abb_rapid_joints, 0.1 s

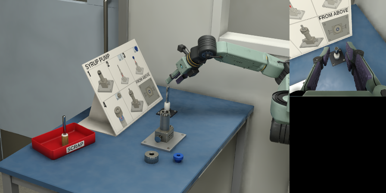R joints 82 97 -65 119 -110 85 59, 742 -213 166, 65 -26 -72, -38 -93 0, 38. Torso joints 565. Camera -19 1483 852, 43 -82 -38, -88 -47 2
MoveAbsJ [82.1,97.3,-65.5,118.9,-109.9,85.3,58.9], vmax, fine, tool0;
g_MoveTo 38.1;
Set_torso [564.7];

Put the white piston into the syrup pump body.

MoveAbsJ [82.0,97.5,-65.5,119.1,-110.0,85.6,59.6], vmax, fine, tool0;
